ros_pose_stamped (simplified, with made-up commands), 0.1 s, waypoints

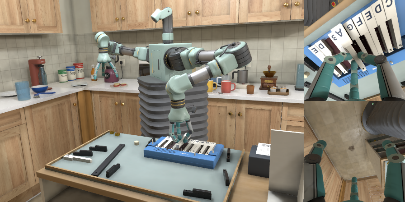R 375 -252 277, 0 0 -100, 0 100 0, 142, tips 0 -82 147, 71 41 147, -71 41 147. L 176 502 70, -6 2 -100, -71 70 6, 14, tips 0 17 146, 11 -8 145, -12 -8 145. Base. Camera 618 1488 505, -30 -93 -23, -95 32 -4
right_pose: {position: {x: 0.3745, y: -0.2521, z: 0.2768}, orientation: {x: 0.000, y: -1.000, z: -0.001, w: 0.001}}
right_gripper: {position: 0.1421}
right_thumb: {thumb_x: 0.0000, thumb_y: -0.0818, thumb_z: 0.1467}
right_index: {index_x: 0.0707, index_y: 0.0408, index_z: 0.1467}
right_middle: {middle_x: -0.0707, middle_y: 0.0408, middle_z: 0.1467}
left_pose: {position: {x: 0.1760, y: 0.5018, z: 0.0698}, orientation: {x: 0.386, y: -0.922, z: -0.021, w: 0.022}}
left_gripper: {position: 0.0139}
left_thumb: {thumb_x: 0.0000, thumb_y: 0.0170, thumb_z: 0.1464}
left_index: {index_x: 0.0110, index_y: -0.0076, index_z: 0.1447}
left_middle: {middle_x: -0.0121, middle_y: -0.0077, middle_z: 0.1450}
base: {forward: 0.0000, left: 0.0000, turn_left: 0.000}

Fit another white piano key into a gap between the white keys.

right_pose: {position: {x: 0.3744, y: -0.2523, z: 0.2768}, orientation: {x: 0.000, y: -1.000, z: -0.001, w: 0.001}}
left_pose: {position: {x: 0.1760, y: 0.5021, z: 0.0585}, orientation: {x: 0.388, y: -0.921, z: -0.022, w: 0.021}}
left_gripper: {position: 0.0000}
left_thumb: {thumb_x: 0.0000, thumb_y: 0.0142, thumb_z: 0.1446}
left_index: {index_x: 0.0096, index_y: -0.0050, index_z: 0.1434}
left_middle: {middle_x: -0.0106, middle_y: -0.0057, middle_z: 0.1441}
base: {forward: 0.0001, left: -0.0002, turn_left: 0.000}
